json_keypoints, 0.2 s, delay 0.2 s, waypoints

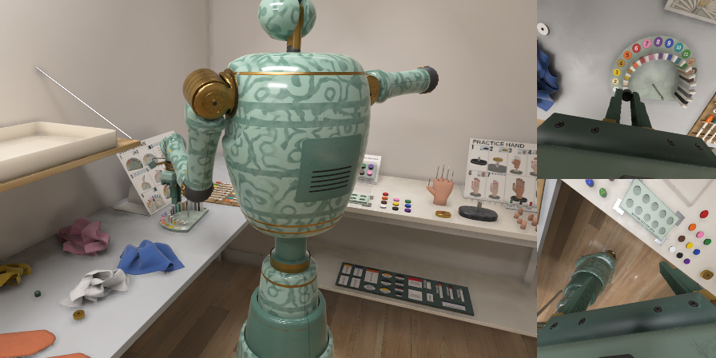R 319 -439 292, 0 0 -100, 0 -100 0, 110. L 442 235 114, -1 0 -100, 66 -75 -1, 16. Base. Camera -871 557 654, 83 -45 -32, -47 -88 2
{"right": {"points": [318.9, -439.2, 412.0, 318.9, -374.3, 292.0, 318.8, -504.3, 292.0]}, "left": {"points": [443.0, 234.5, 234.1, 453.8, 221.1, 113.9, 429.9, 248.1, 114.2]}, "base": [0.0, 0.0, 0.000]}

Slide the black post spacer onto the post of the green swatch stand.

{"right": {"points": [319.4, -439.2, 411.9, 319.4, -374.2, 291.9, 319.3, -504.2, 291.9]}, "left": {"points": [488.1, 211.6, 233.8, 497.5, 199.4, 113.8, 478.4, 223.5, 113.8]}, "base": [-0.1, -0.2, 0.000]}
